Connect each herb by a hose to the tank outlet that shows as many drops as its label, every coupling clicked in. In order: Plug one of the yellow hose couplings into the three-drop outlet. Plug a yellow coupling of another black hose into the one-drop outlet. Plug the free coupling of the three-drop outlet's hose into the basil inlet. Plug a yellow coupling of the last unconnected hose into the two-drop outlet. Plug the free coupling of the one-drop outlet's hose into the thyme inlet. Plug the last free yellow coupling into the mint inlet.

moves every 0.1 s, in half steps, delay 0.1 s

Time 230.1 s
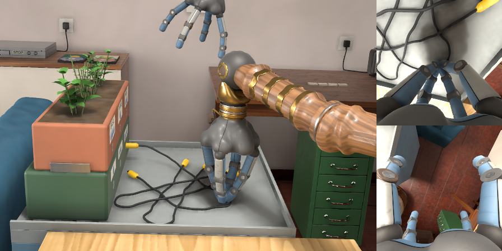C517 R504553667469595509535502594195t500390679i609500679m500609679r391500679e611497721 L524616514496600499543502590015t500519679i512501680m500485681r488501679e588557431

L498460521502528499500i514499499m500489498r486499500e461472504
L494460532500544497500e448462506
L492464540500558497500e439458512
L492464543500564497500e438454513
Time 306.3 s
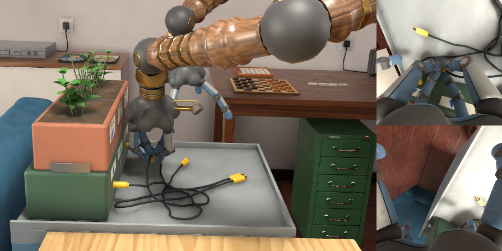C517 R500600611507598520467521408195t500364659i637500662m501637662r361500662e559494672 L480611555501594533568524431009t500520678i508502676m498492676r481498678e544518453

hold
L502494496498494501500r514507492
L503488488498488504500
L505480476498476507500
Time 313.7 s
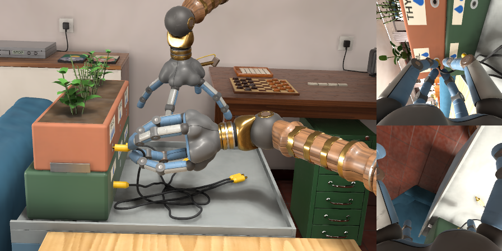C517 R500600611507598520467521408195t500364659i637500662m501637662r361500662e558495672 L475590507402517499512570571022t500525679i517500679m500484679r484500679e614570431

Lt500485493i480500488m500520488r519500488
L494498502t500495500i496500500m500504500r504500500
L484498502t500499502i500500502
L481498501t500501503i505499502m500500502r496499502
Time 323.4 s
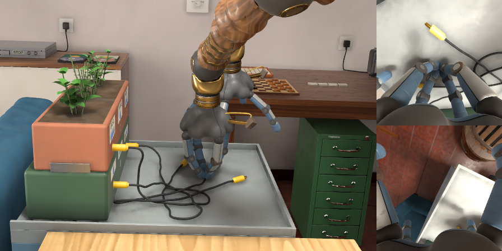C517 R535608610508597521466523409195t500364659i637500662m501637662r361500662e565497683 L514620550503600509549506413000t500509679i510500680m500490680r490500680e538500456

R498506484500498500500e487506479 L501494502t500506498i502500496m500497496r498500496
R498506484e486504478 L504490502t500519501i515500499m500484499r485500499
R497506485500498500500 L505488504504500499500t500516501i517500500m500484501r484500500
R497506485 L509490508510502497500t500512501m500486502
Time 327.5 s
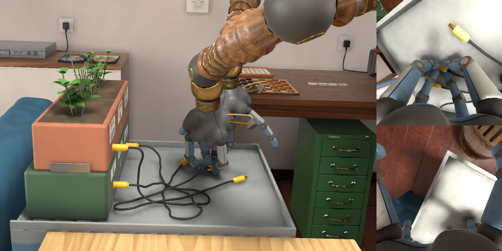C517 R532617600507598520469521407195t500364659i637500662m500637662r361500662e561504674 L519619560511594531545523414015t500522679i513500679m500487680r478500679e544510449

Rm500502499 Lt500491495
Lr511502495
L503502500i491498495m502508496r509505495
Lm502507497
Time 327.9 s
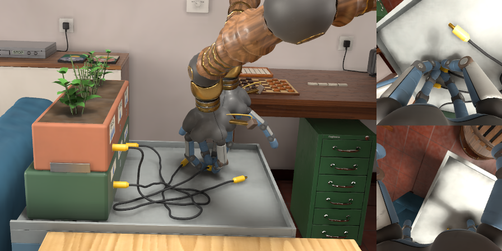C517 R532617600507597521469522408195t500364659i637500662m500638662r361500662e561504674 L519619560511594531545523414010t500520678i510501678m499490677r481497678e544510449

Lr510506495
hold
hold
R501496502 Lt500490495i488497493m502509495r513507493
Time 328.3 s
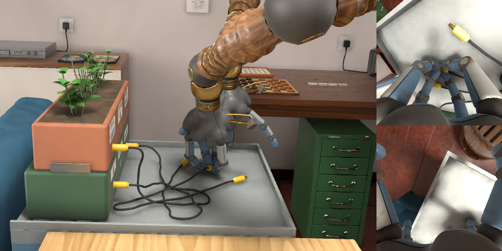C517 R532617600507597521469522408195t500364659i637500662m500638662r361500662e561504674 L519619560511594531545523414010t500520678i510501678m499490677r481498678e544510448

R504490505 L503502500
R505480511e502484509 L503500500i488497492m503509494r514508492
R507472520e505474516 L503498500
R506466528e511476525 L503494500r513509492
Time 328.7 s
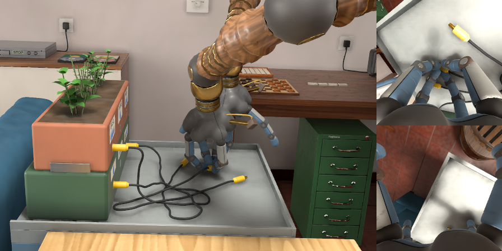C517 R533614601507597521469522408195t500364659i637500662m500638662r361500662e561500676 L519619560511594531545523414010t500520678i510501678m499491677r481498678e544510448

R502466533e515476531 L500490500
R491472542 L500484500i488499493m502511494r513508493
R480478547 L499478498t500493496i493498496m502506497r508507496
R474482546 L498478497
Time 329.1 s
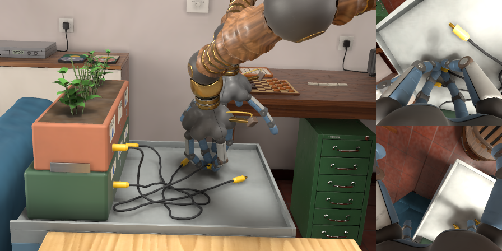C517 R532608609507598521469522408195t500364659i637500662m500638662r361500662e565496683 L518616560511594531545523414008t500520678i508503676m498492676r481498678e544508448

R474482546 L498478497t500492496
R480482540 L499480498t500491496
R485486531 L500482497e497490502
R492492516 Le497492502
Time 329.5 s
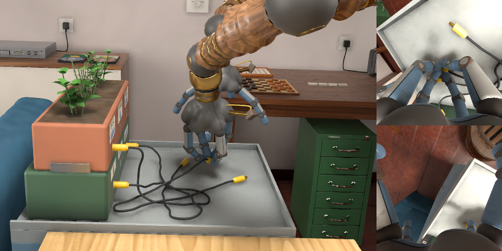C517 R526604618507598521469522408195t500364659i637500662m500638662r361500662e568493687 L518612560511594531545523414009t500520678i508503676m497492676r480498678e544505447

hold
hold
L500498500
hold
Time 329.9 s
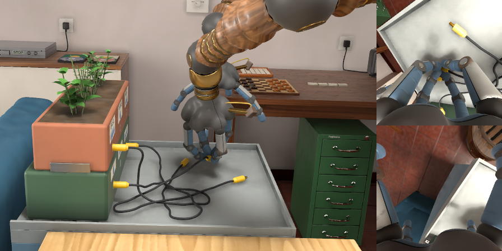C517 R525604620507597521469522408195t500364659i637500662m500638662r361500662e568493688 L518611559511594531545523414009t500520679i508503676m497492676r480498678e543505447

L499496498500496503500
L495492496500488503500t500490494i493497496m503506496
L487486492498476504500
L480480490496464508500
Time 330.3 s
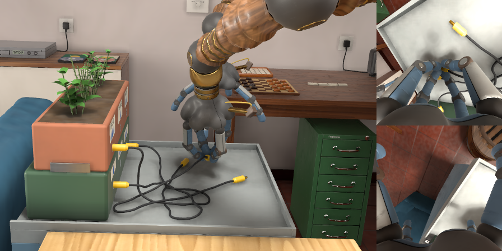C517 R525604620507597521469522408195t500364659i637500662m500638662r361500662e568493688 L516610559507595531551523417008t500520678i508503676m497492676r480498678e544503445

L476476488495456511500i492497496m503507496r510507495
L472474486494450512500t500489494i490497494m503509495r512508494e499480496
L469476485497448512500i489497494m503510494r513508493e500488497
L469480485498448511500t500488494i488498493m503511494r514508493e502502499
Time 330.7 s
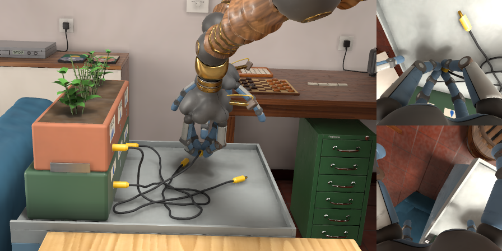C517 R525604620507597521469522408195t500364659i637500662m500638662r361500662e568492688 L509605555490596527574526438008t500519678i508503676m497492676r480498678e545499443

L471486487499448513500
L469492485503448515500i489497493
L469496485506448515500
L471500484509448516500e515552494
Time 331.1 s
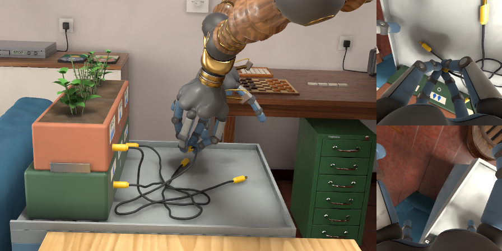C517 R525604620507597521469522408195t500364659i637500662m500638662r361500662e568493688 L501603552471593521589534471007t500519678i507503676m497493676r480498679e547506441

L472500486511450519500e516556498
L469502485514450519500e520564497
L469504485516452518500
L469508485517454520500
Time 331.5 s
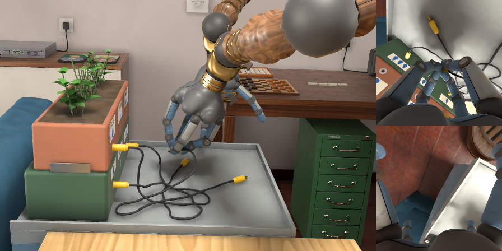C517 R525604620507597521469522408195t500364659i637500662m500638662r361500662e568493688 L493603549453587515588546509007t500519678i507503676m497493676r480498679e552519440

L469512485521454522500
L472518486524456522500e542586504
L472520486524458522500e544586510
L469522485524460522500e543584515
